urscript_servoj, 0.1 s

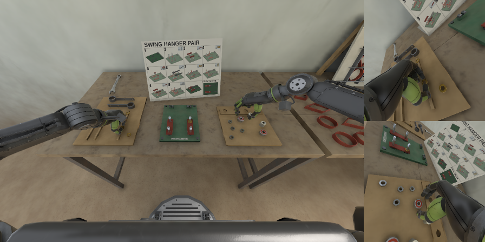R joints 96 69 -101 97 111 -52 -34, 491 -296 41, 1 -1 -100, 58 81 0, 40, tips 15 19 125, 24 74 126, 6 74 125, -10 41 66, -21 39 59. L joints 70 73 -80 127 48 -66 62, 441 278 4, 0 0 -100, -100 0 0, 6, tips 17 -31 107, 18 -60 108, 6 -43 74, -10 -40 66, -21 -39 59. Torso joints 328. Base. Head 0 50. Camera 98 -1 462, 64 0 -77, 0 -100 0
servoj([1.6805, 1.1971, -1.7705, 1.6933, 1.9350, -0.9026, -0.5961]) # right
rq_move(148) # right
set_thumb([0.015, 0.019, 0.125]) # right
set_index([0.024, 0.074, 0.126]) # right
set_middle([0.006, 0.074, 0.125]) # right
set_ring([-0.010, 0.041, 0.066]) # right
set_little([-0.021, 0.039, 0.059]) # right
servoj([1.2254, 1.2738, -1.3933, 2.2141, 0.8365, -1.1537, 1.0798]) # left
rq_move(239) # left
set_thumb([0.017, -0.031, 0.107]) # left
set_index([0.018, -0.060, 0.108]) # left
set_middle([0.006, -0.043, 0.074]) # left
set_ring([-0.010, -0.040, 0.066]) # left
set_little([-0.021, -0.039, 0.059]) # left
set_torso([0.328])
set_base([0.000, 0.000, 0.0000])
set_head([-0.0008, 0.8708])

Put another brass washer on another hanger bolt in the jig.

set_middle([0.006, 0.075, 0.125]) # right
set_ring([-0.010, 0.041, 0.065]) # right
servoj([1.2235, 1.2739, -1.3954, 2.2134, 0.8355, -1.1535, 1.0794]) # left
rq_move(255) # left
set_thumb([0.018, -0.034, 0.105]) # left
set_index([0.019, -0.057, 0.106]) # left
set_middle([0.006, -0.043, 0.072]) # left
set_ring([-0.010, -0.040, 0.064]) # left
set_base([0.000, 0.000, 0.0001])
